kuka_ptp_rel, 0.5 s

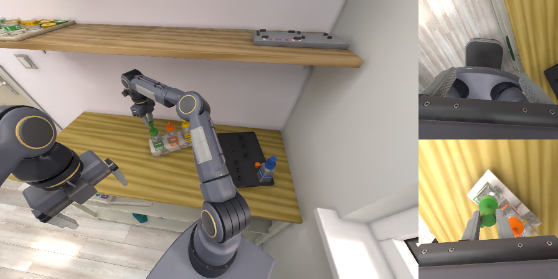R joints 24 53 40 43 -51 92 -15, 619 -367 212, 0 0 -100, 28 -96 0, 26. L joints -58 19 -7 89 -10 89 53, 308 -25 369, 0 0 -100, 0 -100 0, 110. Torso joints 556. Base. Head -54 47. Camera 20 -66 729, 40 -55 -74, -81 -59 0

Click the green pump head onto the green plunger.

R: PTP_REL {A1 0.83, A2 0.81, A3 -0.41, A4 1.45, A5 -0.03, A6 -1.98, A7 -0.14}
R: GRIP(15.9)
L: PTP_REL {A1 0.04, A2 0.05, A3 -0.01, A4 -0.05, A5 0.01, A6 0.00, A7 -0.05}
